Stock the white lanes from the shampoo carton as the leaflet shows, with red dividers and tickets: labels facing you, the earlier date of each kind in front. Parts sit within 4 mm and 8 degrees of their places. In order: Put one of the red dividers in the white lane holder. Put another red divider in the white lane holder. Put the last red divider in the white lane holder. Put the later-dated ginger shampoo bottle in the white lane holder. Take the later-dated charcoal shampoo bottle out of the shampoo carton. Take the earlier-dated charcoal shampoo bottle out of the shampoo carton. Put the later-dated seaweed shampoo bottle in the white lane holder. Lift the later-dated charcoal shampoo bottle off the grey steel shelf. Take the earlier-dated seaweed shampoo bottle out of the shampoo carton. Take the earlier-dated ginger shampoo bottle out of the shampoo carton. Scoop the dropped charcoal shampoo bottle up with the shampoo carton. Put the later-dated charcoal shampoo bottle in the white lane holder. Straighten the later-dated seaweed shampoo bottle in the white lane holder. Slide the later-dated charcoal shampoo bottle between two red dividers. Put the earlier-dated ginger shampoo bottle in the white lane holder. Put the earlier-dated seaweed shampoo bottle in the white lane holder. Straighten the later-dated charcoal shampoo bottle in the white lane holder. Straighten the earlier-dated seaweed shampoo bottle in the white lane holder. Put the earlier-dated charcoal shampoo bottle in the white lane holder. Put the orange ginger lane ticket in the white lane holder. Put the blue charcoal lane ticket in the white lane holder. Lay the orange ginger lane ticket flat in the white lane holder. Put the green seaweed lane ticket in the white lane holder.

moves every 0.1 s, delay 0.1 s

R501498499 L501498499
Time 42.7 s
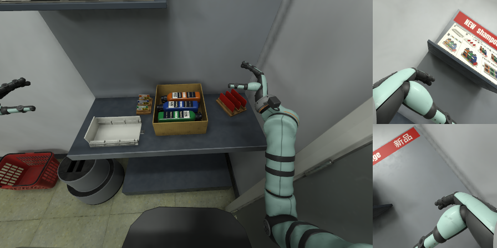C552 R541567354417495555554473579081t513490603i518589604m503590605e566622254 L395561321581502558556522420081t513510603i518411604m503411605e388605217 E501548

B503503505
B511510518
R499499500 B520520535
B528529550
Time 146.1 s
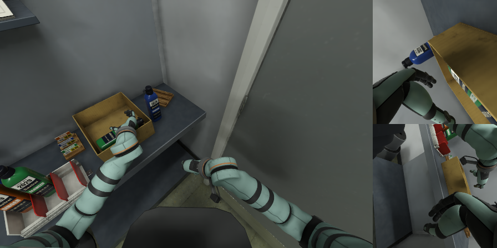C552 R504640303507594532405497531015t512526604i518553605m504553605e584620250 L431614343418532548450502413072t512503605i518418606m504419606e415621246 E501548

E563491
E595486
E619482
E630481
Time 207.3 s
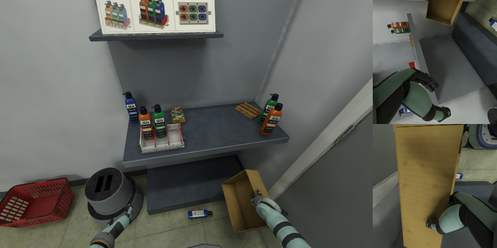C542 R599697333547527584460591493000t512534604i516545605m504544605e588623238 L438656293452565559424503435045t513490604i517432606m503431605e387607206 E489538

R500515500e508513502 L500515500e506521492
R500519499e508516503 L500519500500500500500e506524493
R500522499499500500500e507518504 L500523499e507525493
R500524499e505519505 L500525500500500500500e508526493
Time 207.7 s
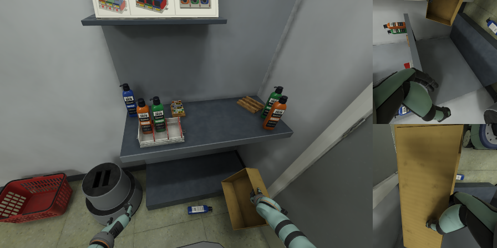C544 R599697329547527584460591492000t512534604i516545605m504544605e592620236 L438656289452565558424502435045t513490604i517432606m503431605e391607199 E489538

R500521500e504519503 L500522499e506524494
R500520500e505519502 L500520499e504522495
R500519499e505518502 L500519499e504522496
R500517499e505518501 L500517499500500500500e503521497
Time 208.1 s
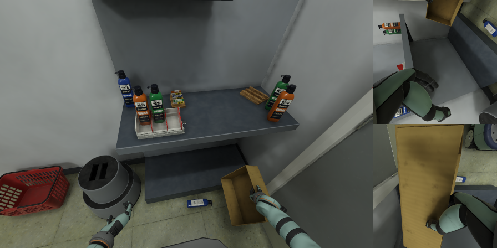C546 R600697323547528584460591492000t512534604i516545605m504544605e595618232 L439656283452565558424502435045t513490604i517432606m503431605e394607191 E489538

R500517499e504518501 L500517499e503521497
R500517499e504518501 L499518499e503521497
R500518499e504518501 L500519499e503521497
R500518499e504519501 L500518499e503521498
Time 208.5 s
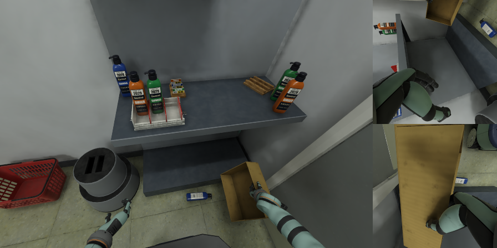C549 R602695317547528583460591492000t512534604i516545605m504544605e598615227 L440654278452565558424502435045t513490604i517432606m503431605e397606184 E489538

R499519499e504519502 L500519500e503522497
R500519499e504519502 L500519500e504522497
R500517500500499500500e504519501 L500518499500500500500e503521497
R500518500e504519501 L500519499e503521497
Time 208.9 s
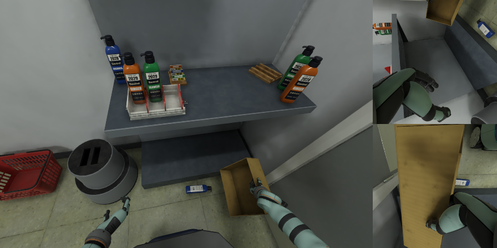C552 R603692310547528583460591492000t512534604i516545605m504544605e600611221 L442651271452566558424502435045t513490604i517432606m503431605e399603177 E489538

R500518499500500500500e504519501 L500519499e503521498
R500518499e504519502 L500519499e503521498
R500519499e503520502 L500519499e504521497
R500520499e503520502 L500519499e504521497
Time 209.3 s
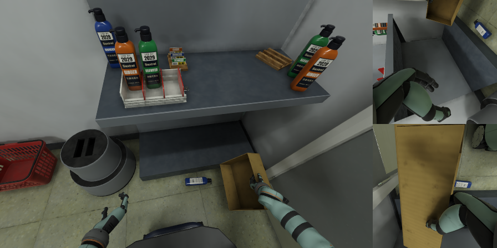C555 R604688303547529583460591491000t512534604i516545605m504544605e604607215 L443647264452566558424502435045t513490604i517432606m503431605e402600169 E489538

R500519499e504519502 L500519499e504521497
R500518500e504519502 L499519499e504520497
R500516500e504519502 L499517500e504520498
R500516499e504518502 L500517500e504520498
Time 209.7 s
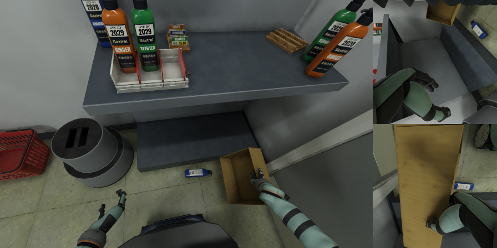C559 R606684295548529583460591492000t512534604i516545605m504544605e606602207 L445642257452566558423502436045t513490604i517432606m503431605e404595160 E489538

R500518499e504519503 L500519499e506520497
R500518500e504519503 L500518499e506520497
R500517501501500500500e504519503 L500518500e506519497
R500516501e505518503 L500516500501500500500e507518496
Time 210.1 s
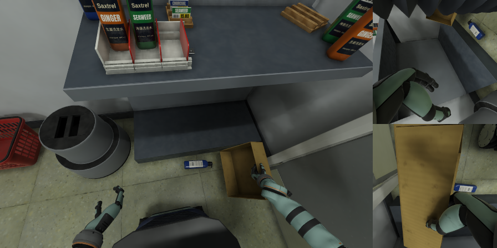C563 R608677286548529583460591492000t512534604i516545605m504544605e610595199 L446636249453566559423502436045t513490604i517432606m503431605e407589151 E489538

R499512501e506516503 L500513499e507517496
R499508501501500500500e507512502 L500509500e519514489
R500504501e505507503 L500505500501500500500e540508480
Re502502503 L499500500e543502481
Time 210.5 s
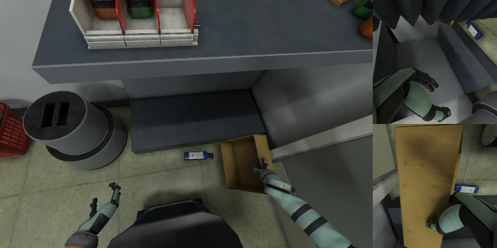C567 R609669279549528583460591493000t512534604i516545605m504544605e614588192 L448628242453566559422502437045t513490604i517432606m503431605e413582141 E489538

R500498499501500500500
L500501499501500500500
hold
hold
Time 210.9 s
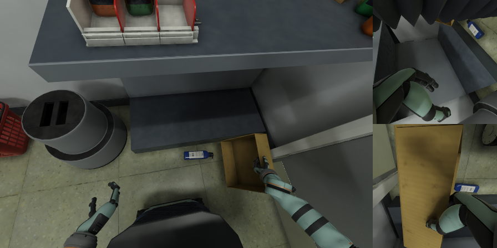C567 R609668279549527583460591494000t512534604i516545605m504544605e614588193 L447627243453565560423503437045t513490604i517432606m503431605e424582136 E489538

R499503501500500498500
R498507502500500495500
R497511502499500493500
R496512502499501492500
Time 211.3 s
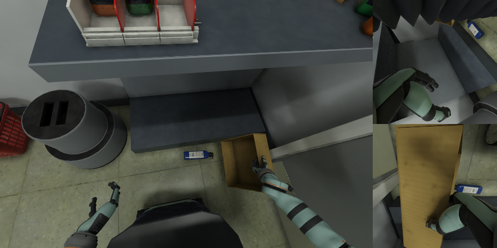C567 R609671280550525583464593494000t512534604i516545605m504544605e612590193 L447628243453565560423503437045t513490604i517432606m503431605e424582136 E489538

R496513502499501492500
R496513503499501492500
R496513503500501492500
R496513503500501492500 L499499499
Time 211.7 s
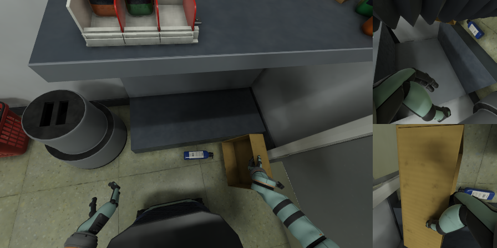C567 R607677281554519582476597493000t512534604i516545605m504544605e605598195 L447628243453565560423503437045t513490604i517432606m503431605e424582136 E489538

R497513503499501491500
R497513503499501491500 L500499499
R497512503499501492500
R496511503500501493500
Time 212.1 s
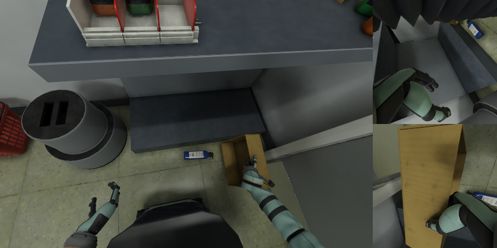C567 R606683283557512581489599493000t513534604i516545605m504543605e596604199 L447627242453565560423503437045t513490604i517432606m503431605e424581136 E489538

R497509502500501494500
R498506501499501496500
R499503500499500498500
R500500500500500499500t499521490m500492495
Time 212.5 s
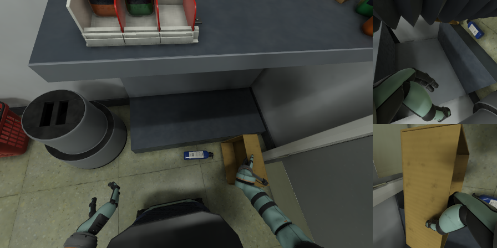C567 R605687284559508580497600492000t513533604i516545605m504543605e591608202 L447627242453565560423503437045t513490604i517432606m503431605e424581136 E489538

hold
Ri500483492m501493496
Rm502494497
R499501501
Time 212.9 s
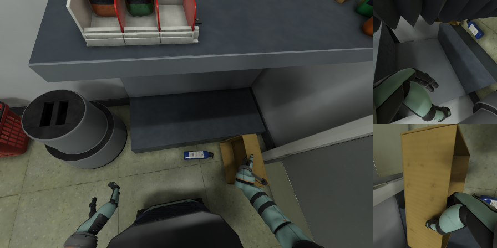C567 R605687284559508580497600492000t513533604i518545605m502543604e590608203 L447627242453565560423503437045t513490604i517432606m503431605e424581136 E489538

R498505503t498521490i498485493
R498507504500501500500i498487494m502492495
R499507505
R499507504500501500500
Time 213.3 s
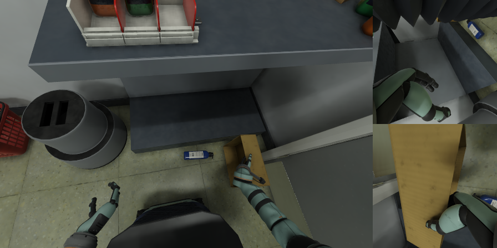C567 R604690286559508580497600492000t513533604i522544605m504544605e589609205 L447628242453565560423503437045t513490604i517432606m503431605e424581136 E489538

R499507504i494492496m500491495
R498506504500501500500t499522490i494495497m499489494
R497504505i495494497m499488494
R496504505t501522490i497490495m500489494
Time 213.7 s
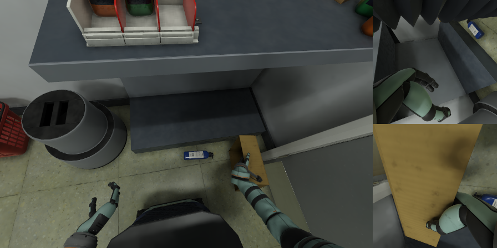C567 R604693288561508579497600493000t511533604i519543604m503545605e586611210 L447628242453565560423503437045t513490604i517432606m503431605e425582136 E489538

R495503505t502521491i498487494m502490495
R496503504500501500500i498484493m503493497
R496502505
R496502505i496487494m502492496
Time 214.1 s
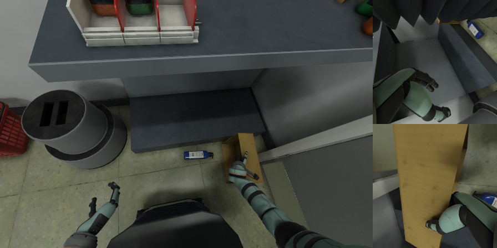C567 R602695290561508579497600493000t512533604i519545605m503544605e584612213 L447627242453565560423503437045t513490604i517432606m503431605e424581136 E489538

R496503504i499485493m500490494
R495502502
R494502500t503522490i501485492
R492501500i502485492m502493496
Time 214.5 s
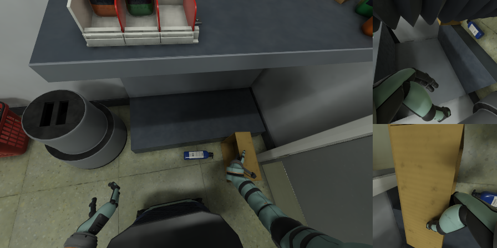C567 R600697291561507579497600493000t510532604i514543604m502543605e582613216 L448628242453565560423503437045t513490604i517432606m503431605e425582136 E489538

R491501500
R492501499i499488494
R492501499
R491501498i498489495m500492496
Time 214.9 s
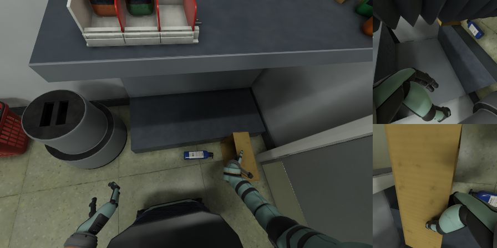C567 R596697291561507579497600493000t512532605i520543604m504543605e580614217 L448628243453565560423503437045t513490604i517432606m503431605e425582136 E489538

R491501498i496490496
R491501498
R491501498
R491501498t504523489i498489494
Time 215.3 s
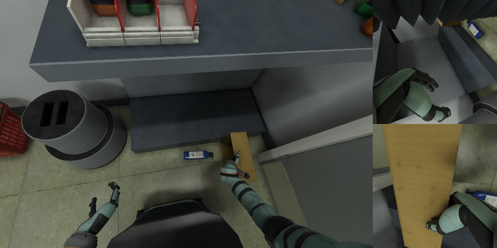C567 R593698291561507579497600493000t511532605i518543605m502543605e578614217 L448628243453565560423503437045t513490604i517432606m503431605e425582136 E489538

R491500498
R491500498
R492500498
R492500498
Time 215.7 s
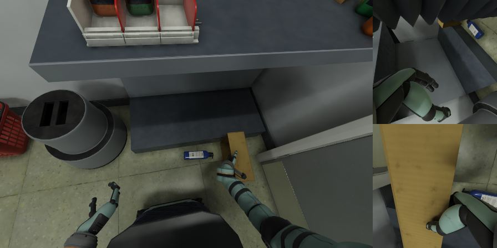C567 R589698291561507579497600493000t510532604i515542604m501543605e575615216 L448628243453565560423503437045t513490604i517432606m503431605e425582136 E489538

R491500497i501488495
R491500497
R493500498
R496500498
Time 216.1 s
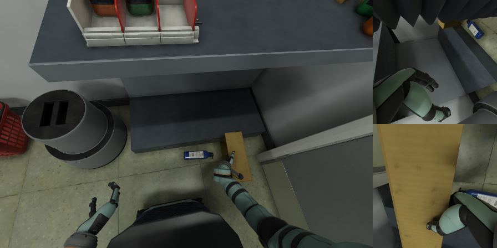C567 R585698290561507579497600493000t510532604i515542604m501544605e573615216 L448628242453565560423503437045t513490604i517432606m503431605e425582136 E489538

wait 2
Rt507524489i501489494
hold
R503500499499501500500
R506499499497501500500
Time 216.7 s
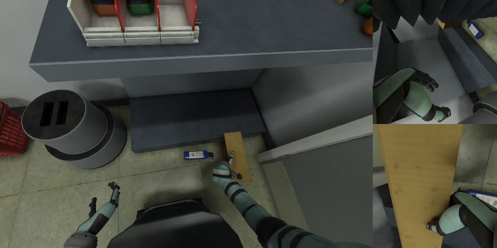C567 R584698290561507579497600493000t510532604i515542604m501544605e573615216 L448628242453565560423503437045t513490604i517432606m503431605e425582136 E489538

R506498500497501501500
R505498500498500501500
R505497500498500500500
R505497500498500500500
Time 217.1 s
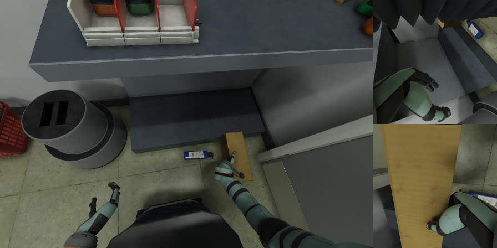C567 R587698290562511578497599489000t510532604i515543604m501544605e574615216 L448628242453565560423503437045t513490604i517432606m503431605e425582136 E489538

hold
R501499499499500500500
hold
hold
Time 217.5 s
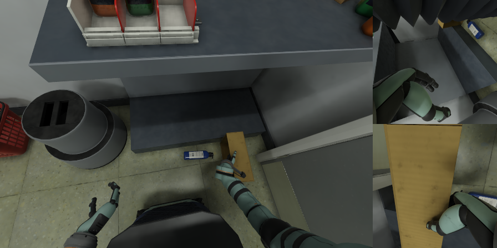C567 R588697290562512578497599487000t510532604i515543604m501544605e575615215 L448628243453565560423503437045t513490604i517432606m503431605e425582136 E489538

R501498500
R501497501
R501497501501500500500
R501497500
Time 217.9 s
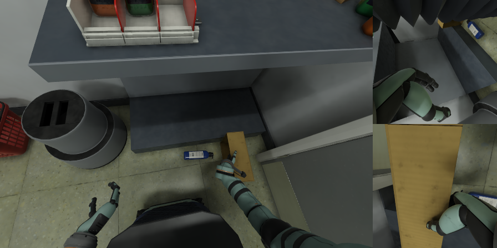C567 R588697291562512578497599487000t510533604i515543604m501544605e575615215 L447628242453565560423503437045t513490604i517432606m503431605e425581136 E489538

hold
hold
R500498500
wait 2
R497498499
